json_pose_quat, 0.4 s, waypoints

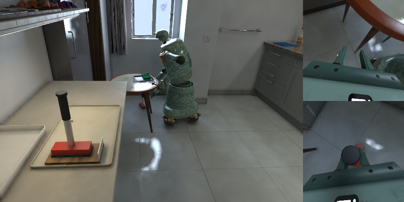R 545 -242 227, 49 -26 -83, -52 -85 -5, 29. L 277 438 528, 54 -20 -82, -35 -94 0, 40. Base. Camera -39 2292 1427, 16 -88 -45, -98 -19 3
{"right": {"position": [0.545, -0.242, 0.227], "rotation": [0.058, 0.919, -0.266, 0.284], "gripper": 0.029}, "left": {"position": [0.277, 0.438, 0.528], "rotation": [0.051, 0.939, -0.170, 0.295], "gripper": 0.040}, "base": [0.000, 0.000, 0.000]}

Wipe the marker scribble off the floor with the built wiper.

{"right": {"position": [0.514, -0.265, 0.301], "rotation": [0.075, 0.923, -0.258, 0.274], "gripper": 0.000}, "left": {"position": [0.276, 0.438, 0.528], "rotation": [0.051, 0.939, -0.170, 0.296]}}
